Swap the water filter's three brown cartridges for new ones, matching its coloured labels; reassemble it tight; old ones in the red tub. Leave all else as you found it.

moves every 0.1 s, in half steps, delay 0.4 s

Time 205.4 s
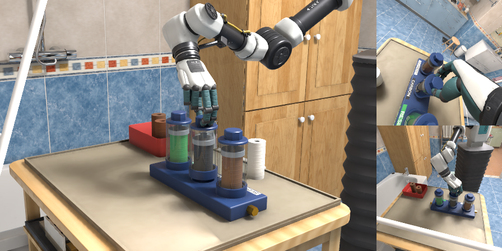C515 R511564503501600500529500404029t516524624i524569625m506568625r490543555l478542551e562530573

R504500499500614500500
R504500499500616500500
R504500499500618500500
R505500497500622502500
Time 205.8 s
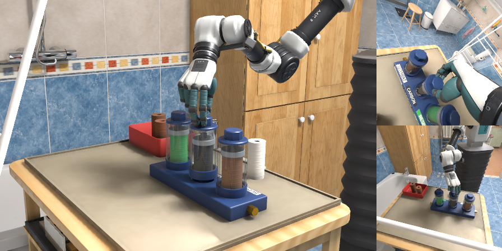C515 R511564503501600499448500415029t515524624i524569625m506568625r490543555l478542551e575544579

R505500497500622502500
R505500497500620500500
R503500497500616500500
R503500497500600500500
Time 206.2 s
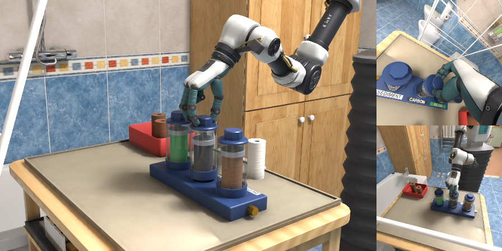C515 R511564504500600498402500478029t514524624i524568625m506568625r490543555l478542551e587547561

R505500497500578500500t507530490i498483495m500486495
R504500499500546500500t503510498i499494499m500495499
Rt501499500i500501500m500501500
R503498497500500498500t501497500i499503500m500503500
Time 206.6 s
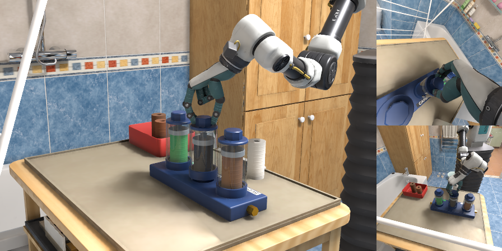C515 R511564504499600499412500548029t512524624i524568625m506568625r490543555l478542551e588540547

R503498497500490498500t501495500i499505500m500504500
R504496499500470498500t502489500i499510500m500510500r500498504l500498504
R502496500500446500500t502492500i500510499m501510499l500499503
R502496501500418500500t502496501i500504500m501507500r500498507l501498506
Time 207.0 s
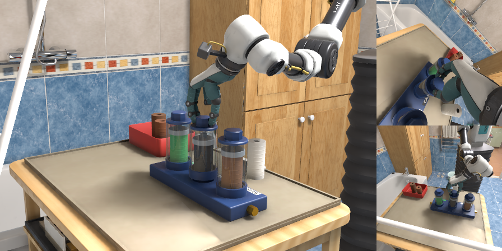C515 R511564503498600500434499575032t512523624i524569626m506570625r490543555l478542551e585532540

R503496503500396500500t501501500m500499500r500500504l501499503
R503496503500384500500t501502500i500498500r500500503l500500502
R502496501500380500500r500500502l500500502
R502496501500382500500m500499500r500500502
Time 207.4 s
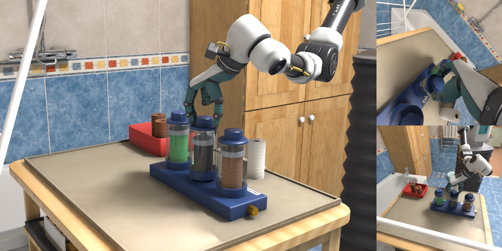C515 R511564503500600500421500561050t513514624i523579625m506579625r490541559l478540553e587536543

R502496500500382500500r500500502
R502496500500380500500r500500502l501500502
R504494499498380500500
R504494501498386499500r500499501
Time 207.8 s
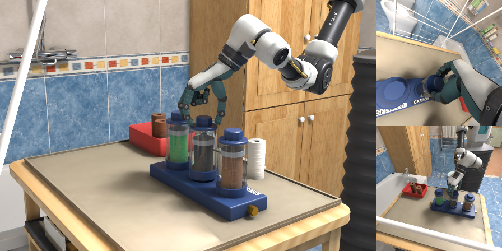C515 R511564503500600500402500479049t515515624i523579625m506579625r490541563l478540557e585547565

R502496501500390498500
R500496500500394498500
R500496500500392498500t500501500i500499500m500499500
R502494500500398498500t500505500i500490500m500490500
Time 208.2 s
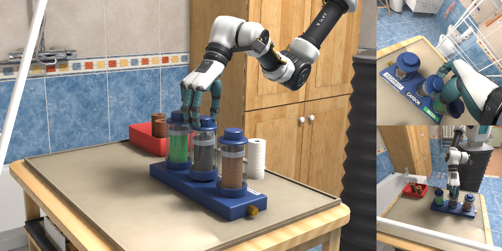C515 R512564503499600501449500414048t515515624i523579625m506579625r490541566l479539559e572542580

R502494500498404499500m500493500
R502496501498410499500i500495500
R504496501500422500500t500504500i500498500m500497500
R504494501500436502500i500501500
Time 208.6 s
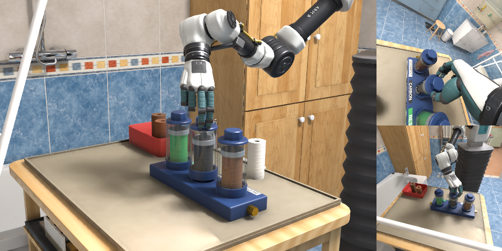C515 R511565503500600501512501401048t515515624i523579625m506579625r490540566l479539560e564534577

R504494501500460500500t500504500
R505494503t500505499i500497499m500498499
Rt501521495i499489498m500491497r500500498l500500498
R505496503500500502500t503534488i498482495m499484493r500500497
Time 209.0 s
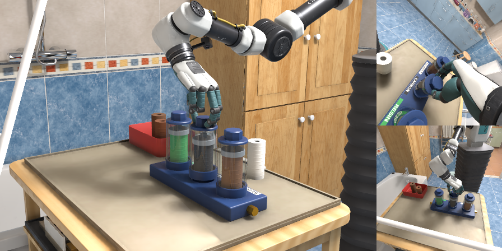C515 R511564503500600500572500430035t515521624i523571625m506570625r490540566l479539560e559517556

Rt504538485i498480494m499482493l501500497
R504496501500510502500t504538484i498478493m500481492r500500497
R504496501500534500500t503536487i498479494m500484494r500500497l501501498
R505496503500554500500t503531489i497483495m500487495l500500498
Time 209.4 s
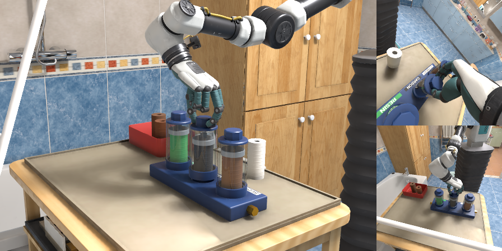C515 R511564503501600500580499440032t516522624i524570625m506569625r490540566l479539559e558513553

R505496503500572500500t503523493i497487497m500490497r500500497l500500498
R504496501500584500500t505517496i498491498m500493498l500500498
R506496500500594500500t505510498i498494499m501496499r500501497l500501498
R506496500500602500500t506508499i498495499m500498499l500501498
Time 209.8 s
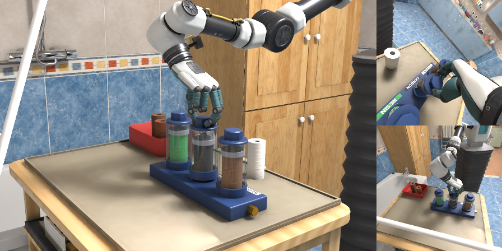C515 R511564503500600500570500429029t513524624i525569625m506567624r490540561l479540556e559521561

R506496500500608500500t506505499i499496499m501499499l500501498
R506498500499612502500t505504500i499497500m500499500r500502500l500501499
R508498498499612502500t505506499i499496499r500501501l501500501
R506496499500612502500t505511498i499494499m500496499
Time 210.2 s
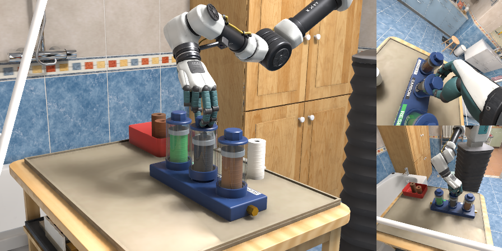C515 R511564503500600501519501402030t512523624i524569625m506567625r490540558l478540553e564534578

R503498497500616500500t505517496i499492498m500492498r500501500
R503498497500618500500t505517496i499491498m500492497r500501498l500500499
R503498497502618500500t505518496i499490498m500491498l500501498
R505498497502620500500t505517496i499491498m500492498
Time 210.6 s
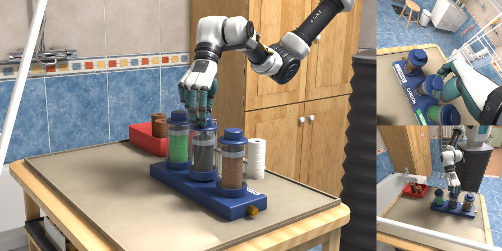C515 R511564503500600500454500411032t514522624i523569626m506569625r490542558l478541552e573542581

R505496495502620501500t505516497m500493498
R505498495502620501500t504514497i499493498m500494498r499501499
R505498495502614500500t504512498i499494498m500495498
R503496495502598500500t504509499i499495499m500496499
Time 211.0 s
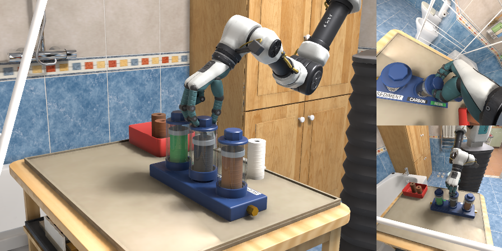C515 R511565504501600499404500472031t515523624i524569625m506568625r490543557l479541552e585547565

R503496495502576500500t503506499i499496499m500497499
Rt501502500i500498500m500499500
R503496495502504500500t500499500i500501500m500501500
R503496497500470500500t501496500i500503500m500502500
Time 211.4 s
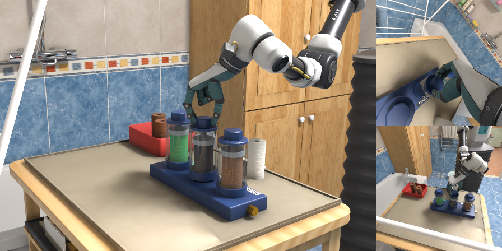C515 R511565504500600499414500551031t514523624i524569625m506568625r490543556l478542551e588539546

R503496497500442500500t501494500i500505500m500506500r500499501
R504498499500412498500t501492500i500509500m501509500r500498504l500500503
R502496501500392500500t500496500i500506500m501508499r501497506l501498505
R503496503500384500500r500499504l500499503
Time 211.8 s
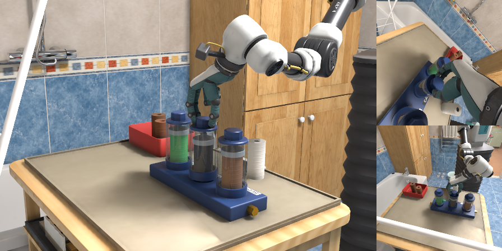C515 R511565503500600500434500575033t514522624i524570626m505570626r490543556l478542551e585532540

R502496501500382502500l501498505
R502496501500380500500m500499500r500500502l500499504
R502496500500380500500l501499503
R502494500498382500500m500498501r500500502l500500502
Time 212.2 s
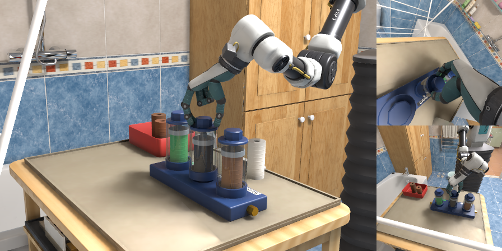C515 R511565503500600500402500520049t515515624i524579626m506580625r490541561l479541555e588544555

R502496500498382500500m500499500r500500502
R504496501500386498500m500499500r500500502
R502496501500388498500
R502494500500392498500r500500501
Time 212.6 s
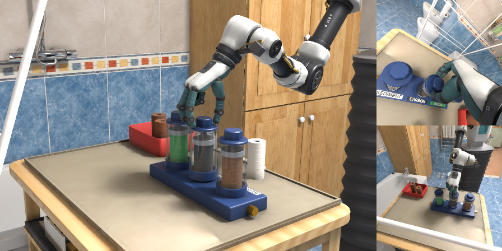C515 R511565503500600501419500442049t514515624i524579626m506580625r490541563l479539559e579546574

R500494500500394498500t501502500i500497500m500498500
R500494500500398498500t501505500i500495500m500495500
R500496500498404499500i500494500
R502496500498412499500t500505500i500494500m500495500
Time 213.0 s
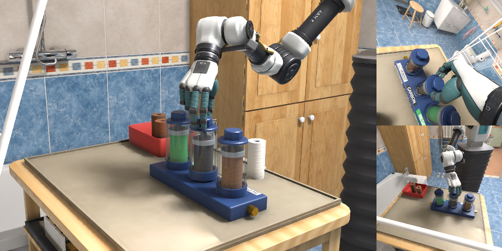C515 R512565503499600501485501401048t514515624i524579626m506579625r490541565l478539560e567537580

R504496501500424500500t500504500i500494500m500495500
R506496500500438502500t499500500i500499500m500498500
R506494500500466502500t501521495i499489497m500490497r500500499l500500499
R505494503500494500500t504541483i498479493m499482492r500500497l501500497
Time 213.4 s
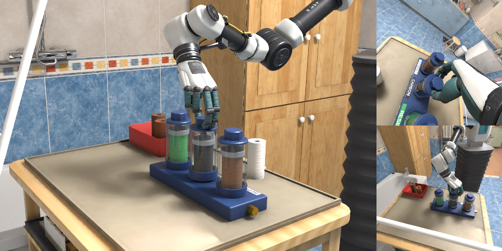C515 R511565503500600500551500414040t516519624i524574626m506574625r490541566l479539560e560524564

R503496503500528500500t506553471i497473489m499476488
R503496503500554502500t506548476i497475490m499481491r500500497
R505496503500576502500t506543480i496475491m500482492r500500497l501500498
R506496500500588500500t506536486i497480494m500485495l500500498
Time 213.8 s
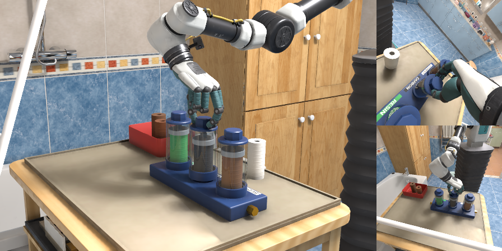C515 R511565503500600500578500437031t516522624i523569625m506567624r490541565l478539559e559516555

R506496499500598500500t506529490i497484495m501488496r500500497l500500498
R506496499500602500500t507522494i498488497m500492498l500500498
R506496499500608500500t506513497i498492498m500496499r500501497l500501498
R506496499500610500500t506509499i499494499m500498500l500501498
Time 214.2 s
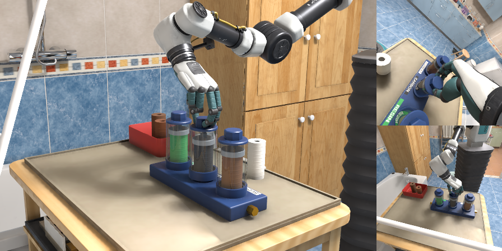C515 R511565503500600500547500412028t513525624i524568625m505567624r490541561l479539556e562529571

R506496499500614502500t506506499i499496499m501500500r500501498l500501498
R505496497500618502500t505505499m501501500r499501499
R505498497500618502500t504504499i499497499r499501501l500501500
R505496497500620502500t505507499i499495499m500499500l500500501
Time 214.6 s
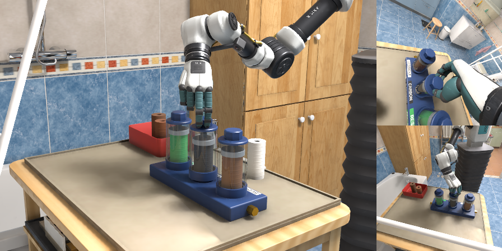C515 R511565503500600501478501402030t513523624i524569625m505567624r490541558l479540553e570540581

R505496497500620502500t506514498i499493499m500495499r500500502
R505498497500622502500t507524494i498488497m499490497
R503498497502620500500t507532489i498483495m499486495r500500499
R503496495502620500500t507528491i498484495m500487495r500501498l500501499
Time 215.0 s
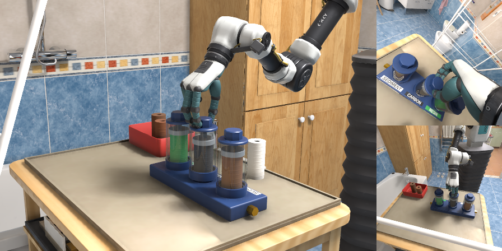C515 R511565504501600500420501440032t513522624i524569625m506569625r490542557l478541552e581546573

R503496495502612500500t506523493i499487496m500490496l500501498
R503496495502592501500t506519495i499489497m500492497r500501498
R503496495502566501500t505515496i499491498m500494498
R501494496502536500500t505511498i499493499m501496499
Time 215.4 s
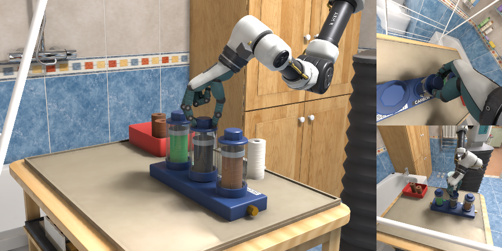C515 R512565504501600499402501519030t514524624i523569625m505568625r490542559l478541553e588544554

Rt505509498m501497499
Rt505510498i499491498m500495498
Rt506511498m500494498
Rt505512498
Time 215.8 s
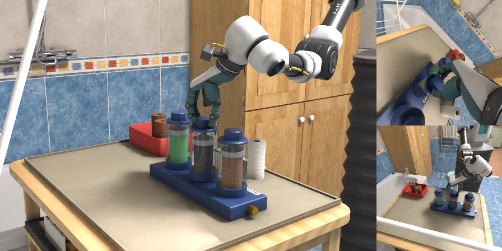C515 R512565504500600500435500576030t515524624i524569625m505569625r490543556l478542551e585531539

R501496496500496500500t502505499i499496499m500498499
R501496496500492500500t500499500i500501500m500501500
R503496497500470500500t500497500i500503500m500503500
R503496497500444500500t500495500i500505500m500505500
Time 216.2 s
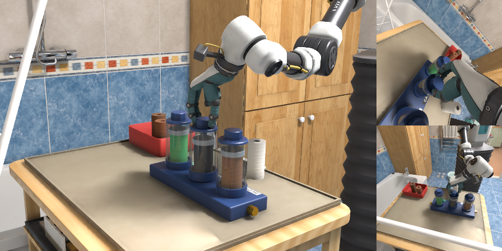C515 R512565504500600500437500578031t515523624i524569625m506569625r490543556l478542551e584531539

R502496500500416500500t500492500i500508500m501508500r500499502l500499501
R502496501500396500500t500495500i500508500m501508500r500500504l500500503
R503496503500386502500t501497500i500504500m501504500r500499504l501499504
R505494503499382502500r500498506l501497504
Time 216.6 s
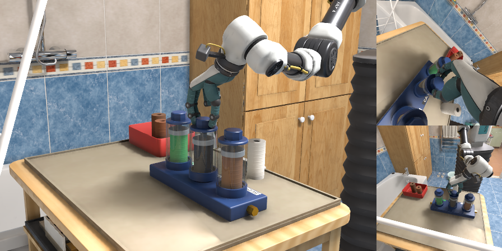C515 R512565503501600500428500569036t514521624i524572626m505572625r490543556l478542551e586535542

R502494501498380500500i500499500m500499500r500498505l501498505
R502496501500380500500i500499500r500499504
R502496500500380500500i500499500
R504496499500380500500r500500502l500500502
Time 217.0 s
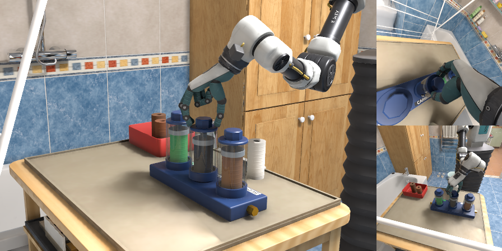C515 R511565503500600501400500505049t515515624i524580626m506580625r490542560l478541554e588546559

R502496500498384499500
R502496501500388498500
R500496502500390498500
R502494500500392498500
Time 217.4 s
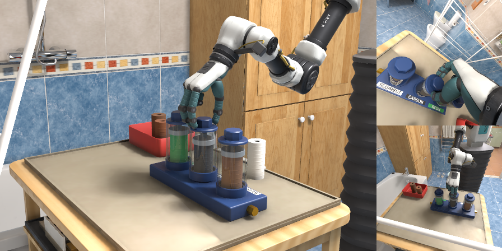C515 R512565503500600501422500437049t515515624i523579626m506579625r490540565l478539558e580546573

R500496500500396498500t500505500i500495500m500491500
R500494500500404498500m500490500
R502496501500410498500i500494500m500496500
R504494501500422498500t500504500i500499500m500497500
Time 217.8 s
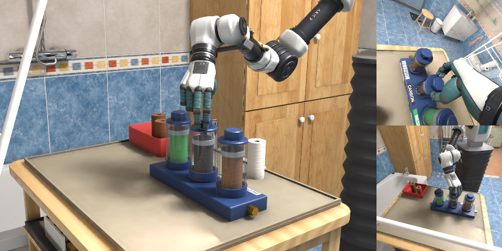C515 R512565503499600501500501400049t515515624i523579626m506579625r490540566l478539560e565535578

R504494501500436500500t500504500
R504494501500446502500t500504500
R507496502500468502500t500502500i500497500
R507496502500492500500t501519495i499488497m500492497r500500498l501501498
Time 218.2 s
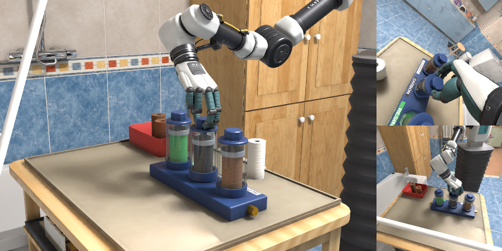C515 R511565503500600500561500421038t515519624i523574626m506571625r490540566l478539560e560521561

R505496503500518500500t502527492i499485497m499488496r500500497
R503496503500540500500t502529490i499487496m499487495l501501497
R505496503500556502500t503531489i498486496m499486495r500500497
R505496503500572502500m500487495r500500497l501500498
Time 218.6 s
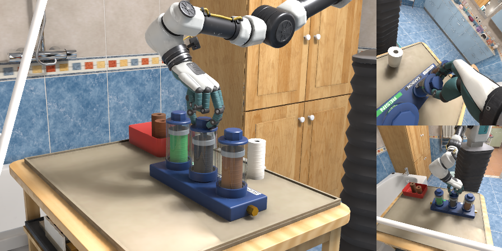C515 R511565503500600500582500443035t516522625i523573626m506570625r490540566l478539560e559512552

R506496500500584500500t506530489i498485496m500486494l500500498
R506496500498596500500t506529490i498486496m500487495r500500497l500500498
R506496500498602500500t506526492i498488497m500489496l500500498
R506496499498608500500t506520494i499491498m501492497r500501497l500501498
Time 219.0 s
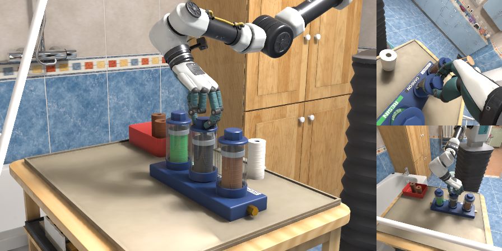C515 R511565503500600501562501421029t513525624i524570625m505568624r490540563l479540557e560525565

R506496499500610500500t506515496i499494499m501494498r500501497l500501498
R505496497500612500500t506510498i499496499m501496499l500501498
R505496497500616500500t506509498m500496499r500501498l500501498
R505496497500618502500t506511498i499495499m500495499
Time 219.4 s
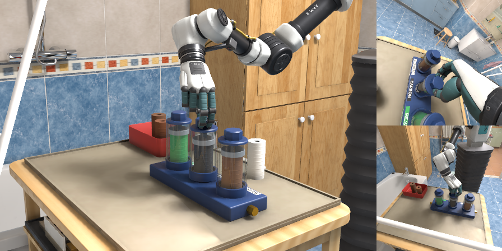C515 R511565504500600500500500400029t513525624i523570625m505568625r490540560l479540554e567537581

R505496497500622502500t506518495i499492498m500492497r499501499
R505496497500620502500t506528491i498487497m500487495r499501500
R505496495502620501500t506530489i498485496m500485494
R503496495502620500500t507534488i498482495m500483494r500501500
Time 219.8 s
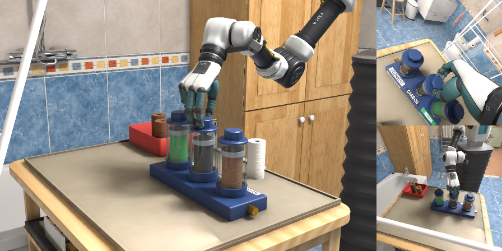C515 R511565504501600500438501422031t513524624i523570625m506569625r490541557l478541552e576544578

R503496495502620500500
R503496495502616500500t507532489
R503496495502600501500t507527491i498486496m500487495
R501496496502576501500t505517495i499491498m500492497
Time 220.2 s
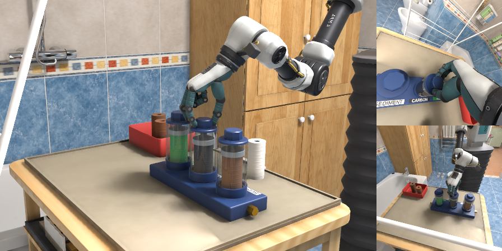C515 R512565504500600500400500505029t514525624i523570625m506569624r490542556l478542551e589544555

R501494496500540500500t501505499i500497499m500497499
R501494496500504500500t500499500i500501500m500501500
R501494498500466500500t501497500i500503500m500503500
R501496498500434500500t501494500i500505500m500505500
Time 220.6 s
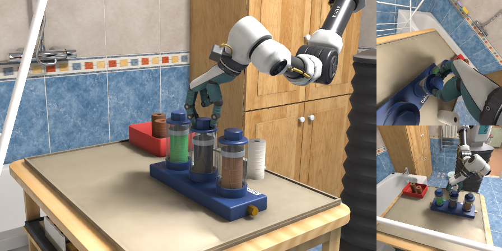C515 R512566504500600500429500570029t514525624i523570625m506568625r490543556l478542551e585533540

R501496498500406500500t502490500i500510500m501509500r500498504l500500503
R502496500500390500500t501493500i500507500m501508500r500499503l501498505
R503496503500382500500t501497500i500502500m501504500r500498507l500499503
R503496503500380502500l501498504
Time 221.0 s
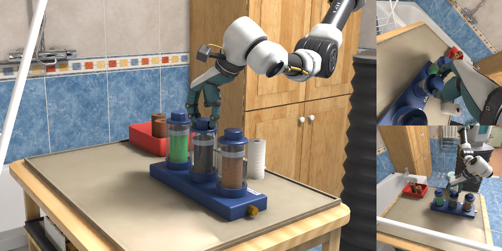C515 R512565503500600500426500568035t513522624i524573625m506572625r490543556l478542551e587536543

R502496501500382502500m500499500r500499505l501499504
R504496499498382500500r500500502l501499503
R504496499498380499500r500500502l500500502
R502496501500382498500
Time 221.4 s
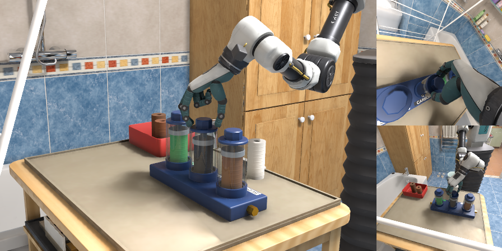C515 R511566503501600500400501508050t515515624i524580625m506580625r490541560l478540555e588545556

R502494501500388500500
R502496500498392499500
R502496500498392499500
R500494500500392498500t500502500i500498500m500498500
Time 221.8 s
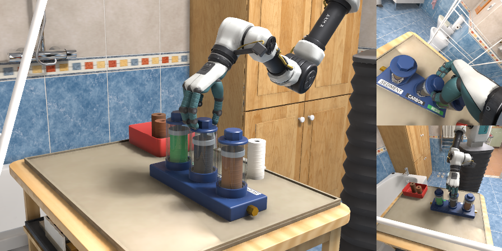C515 R512566503500600501427500432049t515515624i524578625m507579625r490540565l479539559e579546575

R500494500500398498500t500505500i500490500m500490500
R500494500500404498500i500495500m500495500
R502496501500412500500t500504500i500496500m500495500
R504496501500426500500t500504500i500497500m500497500
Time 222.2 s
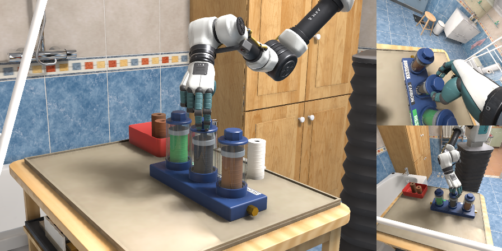C515 R512566503499600500504500400048t515515624i524578625m507579625r490540566l478539559e565534578

R504494501500438500500
R504494501500454500500t500504500
R507494502500476500500t500506499i499497499m500497499
Rt502528492i498486496m499487495r500500498l501500498
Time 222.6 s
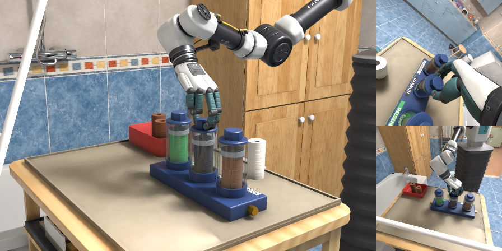C515 R511566503500600500558500419038t515519624i524572625m507572625r490540566l478539559e560524564

Rt505546479i497476492m499478490r500500497
Rt506548476i497475491m499477489l501500497
R505494503500502502500t506544479i498476492m499478490r500500497
R504494501500518502500t505538484i498479494m499481492r500500497l501500498
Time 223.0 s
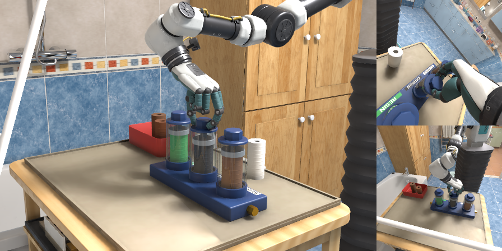C515 R511565503501600500582499442033t515522624i523570625m506569625r490540566l478539559e558512552

R504496501500540502500t505531489i499483495m500484494l500500498
R507496502500560500500t504523493i498487497m502490497r500500497l500500498
R507496502500572500500t503515496i498491498m502494498l500500498
R507496502500580500500t504511498i498493499m501496499r500501497l500501498
